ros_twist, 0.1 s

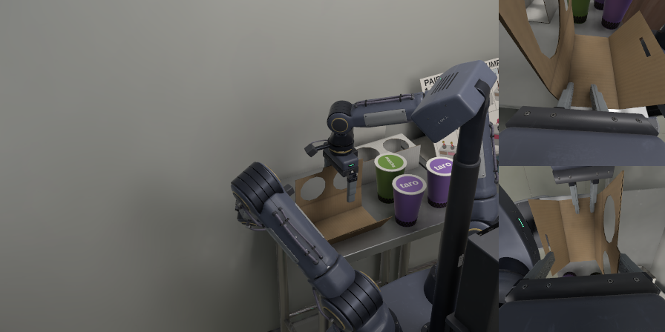R 410 -19 150, 1 0 -100, 99 -10 1, 108. L 435 63 17, -8 -79 -61, -100 10 0, 32. Base. Camera -767 860 1283, 72 -37 -58, -50 -87 -6

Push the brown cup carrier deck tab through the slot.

right_twist: {linear: {x: -0.115, y: 0.011, z: -0.027}, angular: {x: 0.00, y: -0.07, z: -0.01}}
right_gripper: {position: 0.108}
left_twist: {linear: {x: 0.000, y: 0.000, z: 0.000}, angular: {x: 0.00, y: 0.00, z: 0.00}}
left_gripper: {position: 0.032}
cmd_vel: {linear: {x: 0.000, y: 0.000}, angular: {z: 0.00}}
